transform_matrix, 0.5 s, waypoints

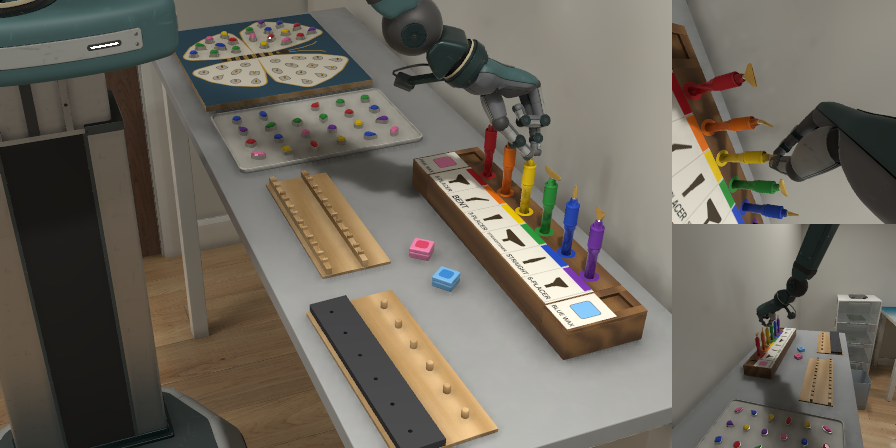R 301 624 146, 50 20 -84, -21 97 11, 0, tips 16 40 123, 17 54 125, 7 45 63. Base. Camera 1246 5 747, -79 28 -55, 34 94 -1
matrix: -0.840 -0.208 0.501 0.301 -0.120 0.972 0.203 0.624 -0.529 0.110 -0.841 0.146; gripper: 0.000; thumb: 0.016 0.040 0.123; index: 0.017 0.054 0.125; middle: 0.007 0.045 0.063
base: 0.000 0.000 0.000

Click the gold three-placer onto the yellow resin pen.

matrix: -0.841 -0.209 0.499 0.301 -0.122 0.972 0.202 0.624 -0.527 0.109 -0.843 0.149; thumb: 0.019 0.050 0.120; index: 0.018 0.043 0.121; middle: 0.007 0.044 0.063
